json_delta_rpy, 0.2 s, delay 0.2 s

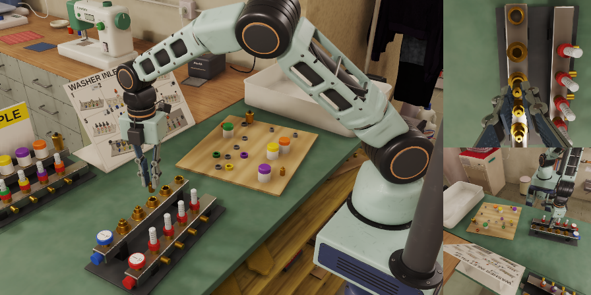R 542 200 146, -1 0 -100, -93 -37 1, 14. Base. Camera -152 758 765, 54 -66 -52, -78 -63 -1

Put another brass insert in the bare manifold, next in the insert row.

{"arm": {"position": {"x": -0.4, "y": 0.1, "z": -9.9}, "rotation": {"roll": 0.0, "pitch": 0.0, "yaw": -0.3}, "grip": 0.00}}
